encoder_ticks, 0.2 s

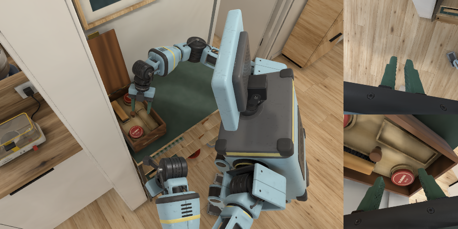R joints 123 21 -79 81 -81 83 -36, 572 -22 987, 3 35 -94, -99 -11 -8, 62. L joints 147 73 -89 136 96 -105 22, 386 337 1040, 28 18 -94, -59 -75 -32, 16. Torso joints 365. Base. Camera 270 528 1918, 14 -51 -85, -96 -27 0
3448,2285,1144,2974,1129,2991,1641,62,3724,2875,1041,3596,3142,850,2302,16,365,0,0,2048

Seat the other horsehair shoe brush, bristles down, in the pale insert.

3445,2346,1130,2996,1135,3022,1502,60,3719,2876,1036,3598,3137,854,2303,16,369,0,0,2048
